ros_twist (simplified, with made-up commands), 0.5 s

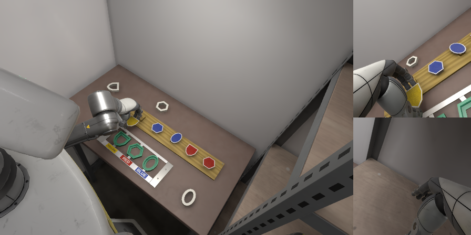R 578 -455 220, 0 0 -100, 100 0 0, 104, tips 9 -10 133, 25 112 135, 7 113 135, -11 113 131. L 435 287 65, 0 0 -100, -99 -15 -1, 49, tips 13 -18 134, 25 -83 136, 6 -82 136, -11 -43 70. Camera 117 -184 869, 48 36 -80, 70 -70 10

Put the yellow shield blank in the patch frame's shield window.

right_twist: {linear: {x: -0.001, y: 0.000, z: 0.000}, angular: {x: 0.00, y: 0.00, z: 0.00}}
right_gripper: {position: 0.104}
right_thumb: {thumb_x: 0.000, thumb_y: 0.000, thumb_z: 0.000}
right_index: {index_x: 0.000, index_y: 0.000, index_z: 0.000}
right_middle: {middle_x: 0.000, middle_y: 0.000, middle_z: 0.000}
right_ring: {ring_x: 0.000, ring_y: 0.000, ring_z: 0.000}
left_twist: {linear: {x: -0.129, y: -0.025, z: -0.020}, angular: {x: 0.00, y: -0.01, z: -0.04}}
left_gripper: {position: 0.047}
left_thumb: {thumb_x: 0.000, thumb_y: 0.000, thumb_z: 0.000}
left_index: {index_x: 0.000, index_y: 0.000, index_z: 0.000}
left_middle: {middle_x: 0.000, middle_y: 0.000, middle_z: 0.000}
left_ring: {ring_x: 0.000, ring_y: 0.000, ring_z: 0.000}
